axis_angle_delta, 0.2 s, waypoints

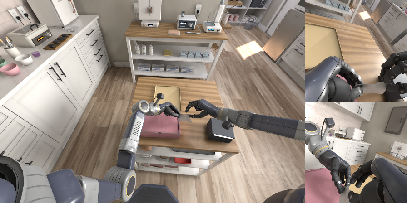R 495 -163 973, 9 62 -78, 73 49 48, 14, tips 16 32 124, 24 61 125, 6 61 125, -10 40 66, -21 39 59. L 511 -112 924, -28 -83 -49, -95 17 25, 0, tips 15 -40 124, 23 -51 125, 6 -51 125, -10 -40 64, -21 -39 58. Base. Head 4 50. Camera 111 3 1511, 64 5 -77, 7 -100 0

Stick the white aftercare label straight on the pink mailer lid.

right position: -0.1 0.0 0.1; gripper: 1.5; thumb: 0.0 0.0 0.0; index: 0.0 0.0 0.0; ring: 0.0 0.0 0.0; little: -0.1 0.0 0.0
left position: 0.0 0.0 0.0; thumb: 0.2 -2.0 -0.9; index: -0.2 0.9 -0.3; middle: -0.1 0.8 -0.4; ring: 0.0 0.0 -0.3; little: 0.0 0.0 -0.2
base: 0.0 0.0 0.0
head: -0.1 0.0
